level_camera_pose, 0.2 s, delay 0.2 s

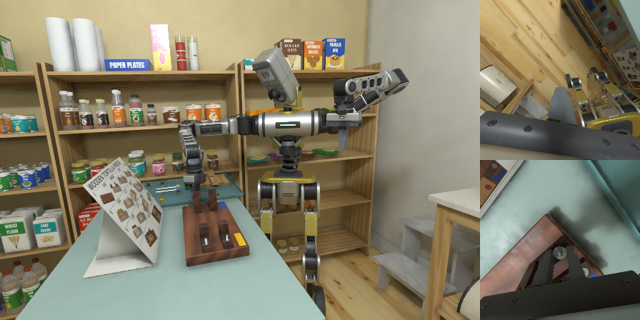R -204 374 1015, 0 100 0, 27 0 96, 23. L 373 152 911, 0 100 0, -77 0 63, 0. Base. Camera 439, -1 20 98, 100 4 0
R449593504500600500527500596023 L593538478500600500423500563000 B500500500

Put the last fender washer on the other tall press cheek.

R449595504500600500527500596018
